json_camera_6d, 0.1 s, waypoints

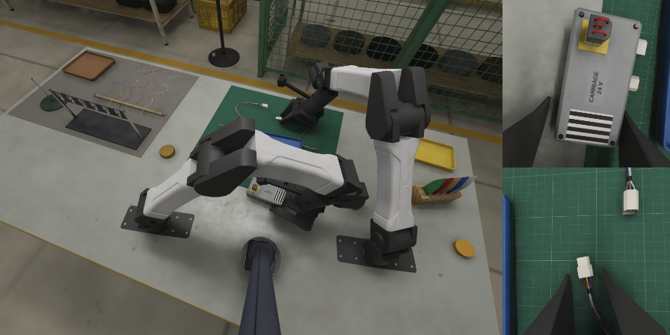R 114 -179 819, -47 39 79, 16 -85 51, 34. L 76 90 659, -28 30 91, 41 -82 40, 75. Camera 627, 0 -51 -86
{"right": {"position": [0.114, -0.179, 0.819], "rotation": [-0.867, -0.365, -0.339, 0.158, -0.846, 0.509], "gripper": 0.034}, "left": {"position": [0.076, 0.090, 0.659], "rotation": [-0.869, -0.485, -0.101, 0.412, -0.820, 0.398], "gripper": 0.075}}

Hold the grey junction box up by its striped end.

{"right": {"position": [0.114, -0.180, 0.820], "rotation": [-0.865, -0.364, -0.345, 0.159, -0.851, 0.501], "gripper": 0.003}, "left": {"position": [0.076, 0.090, 0.659], "rotation": [-0.874, -0.478, -0.090, 0.409, -0.822, 0.396], "gripper": 0.046}}
